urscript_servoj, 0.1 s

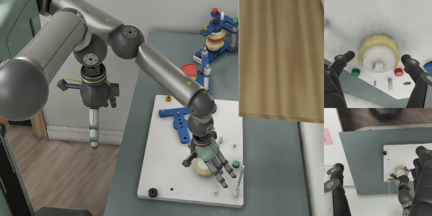R joints 131 37 -104 139 -72 30 103, 351 -136 378, 0 0 -100, 0 100 0, 126, tips 0 -75 145, 23 74 147, 0 74 147, -23 74 147. L joints 73 -13 -104 25 -70 -10 88, 647 17 47, 14 15 -98, -74 67 0, 87, tips 0 54 145, 23 -102 129, 0 -51 147, -23 -98 133. Torso joints 896. Base. Camera 585 -939 1223, -6 72 -70, 100 9 0
servoj([2.2909, 0.6397, -1.8205, 2.4232, -1.2558, 0.5175, 1.7946]) # right
rq_move(0) # right
set_thumb([0.000, -0.075, 0.145]) # right
set_index([0.023, 0.074, 0.147]) # right
set_middle([0.000, 0.074, 0.147]) # right
set_ring([-0.023, 0.074, 0.147]) # right
servoj([1.2759, -0.2314, -1.8234, 0.4351, -1.2259, -0.1717, 1.5407]) # left
rq_move(78) # left
set_thumb([0.000, 0.054, 0.145]) # left
set_index([0.023, -0.102, 0.129]) # left
set_middle([0.000, -0.051, 0.147]) # left
set_ring([-0.023, -0.098, 0.133]) # left
set_torso([0.896])
set_base([0.000, 0.000, 0.0000])

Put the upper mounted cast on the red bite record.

servoj([1.2746, -0.2361, -1.8244, 0.4236, -1.2266, -0.1693, 1.5394]) # left
rq_move(80) # left
set_thumb([0.000, 0.051, 0.145]) # left
set_ring([-0.023, -0.102, 0.129]) # left
set_base([0.000, 0.000, -0.0004])
